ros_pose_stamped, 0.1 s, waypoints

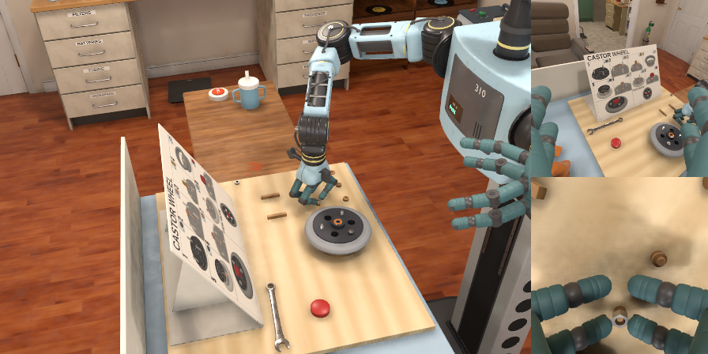R 417 -148 18, 0 -1 -100, -87 -50 0, 11, tips 19 -13 109, 19 14 109, -19 14 109, -19 -14 109. L 334 345 445, 78 -56 -28, -55 -83 11, 112, tips 19 66 131, 19 -66 131, -19 -66 131, -19 66 131. Base. Camera 721 883 942, -14 -78 -62, -98 21 -4
right_pose: {position: {x: 0.4169, y: -0.1483, z: 0.0180}, orientation: {x: 0.865, y: -0.502, z: 0.001, w: 0.003}}
right_gripper: {position: 0.0105}
right_thumb: {thumb_x: 0.0186, thumb_y: -0.0131, thumb_z: 0.1092}
right_index: {index_x: 0.0186, index_y: 0.0136, index_z: 0.1088}
right_middle: {middle_x: -0.0186, middle_y: 0.0139, middle_z: 0.1090}
right_ring: {ring_x: -0.0186, ring_y: -0.0138, ring_z: 0.1088}
left_pose: {position: {x: 0.3338, y: 0.3455, z: 0.4453}, orientation: {x: 0.773, y: -0.199, z: 0.562, w: 0.215}}
left_gripper: {position: 0.1117}
left_thumb: {thumb_x: 0.0186, thumb_y: 0.0661, thumb_z: 0.1310}
left_index: {index_x: 0.0186, index_y: -0.0661, index_z: 0.1310}
left_middle: {middle_x: -0.0186, middle_y: -0.0661, middle_z: 0.1310}
left_ring: {ring_x: -0.0186, ring_y: 0.0662, ring_z: 0.1310}
base: {forward: 0.0000, left: 0.0000, turn_left: 0.000}

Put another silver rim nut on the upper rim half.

right_pose: {position: {x: 0.4170, y: -0.1479, z: 0.0168}, orientation: {x: 0.865, y: -0.502, z: 0.000, w: -0.002}}
right_gripper: {position: 0.0000}
right_thumb: {thumb_x: 0.0186, thumb_y: -0.0062, thumb_z: 0.1090}
right_index: {index_x: 0.0186, index_y: 0.0070, index_z: 0.1088}
right_middle: {middle_x: -0.0186, middle_y: 0.0073, middle_z: 0.1090}
right_ring: {ring_x: -0.0186, ring_y: -0.0072, ring_z: 0.1089}
left_pose: {position: {x: 0.3338, y: 0.3448, z: 0.4454}, orientation: {x: 0.773, y: -0.199, z: 0.563, w: 0.214}}
base: {forward: -0.0001, left: 0.0002, turn_left: 0.001}
